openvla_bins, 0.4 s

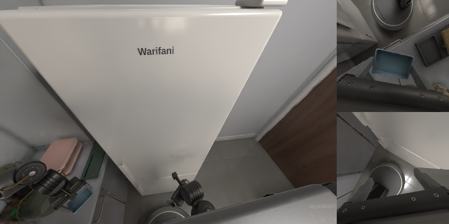R 40 457 640, -30 55 78, 63 -50 60, 110. L -458 445 578, 12 79 60, -57 55 -61, 99. Base. Camera 976, 0 -72 -70

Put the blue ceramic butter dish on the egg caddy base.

128 128 128 128 128 128 255 115 190 91 115 204 188 218 128 128 128
